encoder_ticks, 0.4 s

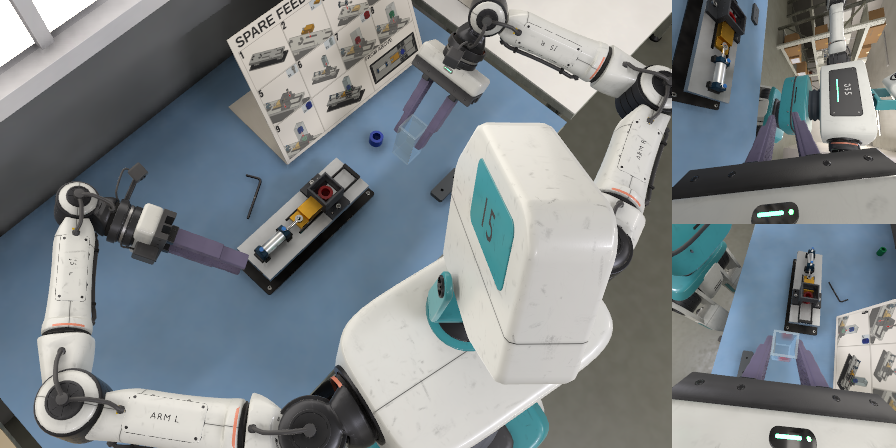R joints 88 63 -80 99 -58 85 -68, 424 -210 152, -14 54 -83, 97 25 0, 40. L joints 86 55 -91 81 -24 107 -10, 350 199 206, -67 -66 -34, -24 -24 94, 30. Torso joints 305. Base. Camera 0 277 1197, 30 -24 -92, -53 -85 4
3046,2766,1135,3178,1384,3012,1276,40,3032,2668,1016,2965,1777,3263,1929,30,305,0,0,2048

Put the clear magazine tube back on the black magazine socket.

3082,2725,1119,3185,1391,2996,1327,30,3033,2669,1014,2964,1778,3264,1929,30,304,0,0,2048
